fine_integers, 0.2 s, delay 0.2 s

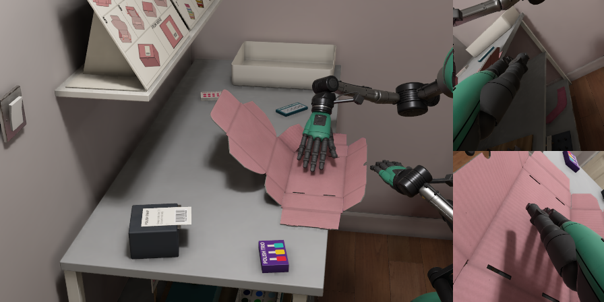R 502 -208 799, 4 5 -100, 28 96 6, 30, tips 57 103 75, 27 143 97, 4 154 102, -18 145 98, -40 121 88. L 325 -32 775, 1 -36 -93, -2 93 -36, 30, tips 55 -104 74, 27 -143 97, 4 -154 102, -18 -145 97, -40 -123 85. Base. Camera 809 1493 1706, -2 -89 -45, -100 3 -2
50160,-20764,79874,4452,30804,890,3013,5720,10322,7461,2715,14312,9742,449,15359,10225,-1770,14485,9779,-3965,12101,8774,32467,-3195,77502,-385,30831,-5794,2966,5529,-10383,7407,2662,-14322,9697,406,-15376,10177,-1777,-14450,9718,-3975,-12259,8482,0,0,0

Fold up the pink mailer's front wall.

50326,-20926,76308,4524,30856,810,1881,5592,10438,7455,2716,14317,9635,464,15169,10361,-1770,14586,9678,-4015,12292,8507,32453,-3191,77476,-387,30836,-5795,2956,5496,-10397,7417,2631,-14326,9663,401,-15375,10179,-1779,-14508,9672,-3974,-12273,8462,2,3,-2
